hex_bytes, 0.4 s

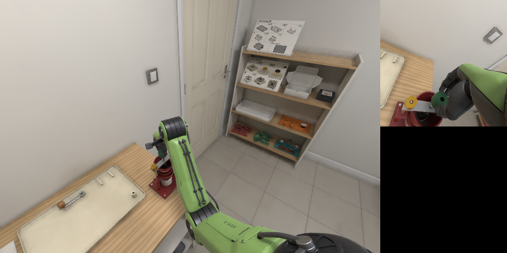R -118 487 464, 0 100 3, -50 -3 87, 29, tips 15 28 124, 24 71 125, 7 72 125, -10 43 55. Base. Camera 1581, 0 61 80, 100 0 0

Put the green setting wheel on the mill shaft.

8087FF8F18207CC7BADB9800800800800800800800800800800800800800800800
